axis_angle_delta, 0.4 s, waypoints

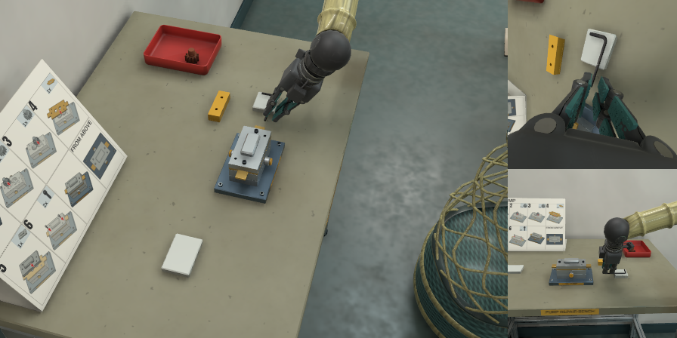R 786 -62 58, 47 -17 -86, -81 30 -50, 14. Camera 931 1039 1132, -6 -65 -76, -100 8 0

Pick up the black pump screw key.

position: 1.5 -1.0 -3.1; rotation: 0.70 0.01 -0.71 0.1
